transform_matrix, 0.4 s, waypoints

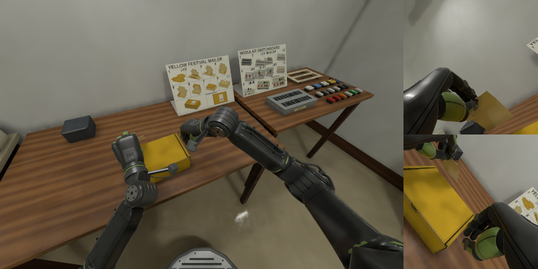R 485 47 155, 13 8 -99, 65 75 15, 3, tips 16 38 123, 21 56 125, 4 56 125, -13 58 122, -28 60 110. L 472 252 186, 76 42 -50, -44 -23 -87, 0, tips 16 -45 123, 21 -54 125, 5 -53 125, -12 -46 119, -27 -50 109. Base. Head 0 45. Camera 103 1 585, 71 0 -71, 0 -100 0
right matrix: -0.750 0.648 0.132 0.485 0.660 0.747 0.084 0.047 -0.044 0.150 -0.988 0.155; gripper: 0.003; thumb: 0.016 0.038 0.123; index: 0.021 0.056 0.125; middle: 0.004 0.056 0.125; ring: -0.013 0.058 0.122; little: -0.028 0.060 0.110
left matrix: 0.477 -0.441 0.760 0.472 -0.879 -0.234 0.416 0.252 -0.005 -0.867 -0.499 0.186; gripper: 0.000; thumb: 0.016 -0.045 0.123; index: 0.021 -0.054 0.125; middle: 0.005 -0.053 0.125; ring: -0.012 -0.046 0.119; little: -0.027 -0.050 0.109
base: 0.000 0.000 0.000
head: -0.001 0.785

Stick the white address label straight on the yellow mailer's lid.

right matrix: -0.910 0.407 0.076 0.504 0.412 0.907 0.089 0.060 -0.033 0.112 -0.993 0.152; gripper: 0.006; thumb: 0.015 0.036 0.124; index: 0.021 0.058 0.126; middle: 0.004 0.057 0.125; ring: -0.013 0.057 0.122
left matrix: 0.480 -0.442 0.758 0.485 -0.877 -0.235 0.418 0.168 -0.007 -0.866 -0.500 0.190; thumb: 0.019 -0.078 0.104; index: 0.019 -0.030 0.112; middle: 0.005 -0.038 0.117; ring: -0.011 -0.045 0.119; little: -0.027 -0.051 0.109
